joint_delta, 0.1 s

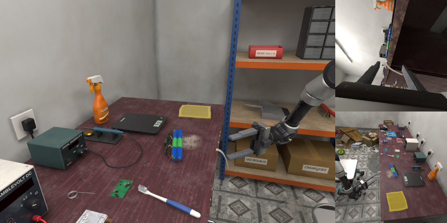R joints 52 94 -3 61 90 93 113, 552 -258 -19, 77 64 -1, 2 -3 -100, 80. Torso joints 163. Camera 576 486 440, 27 -88 -39, -96 -29 -3

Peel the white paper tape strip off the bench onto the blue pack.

R494523506468504494529500
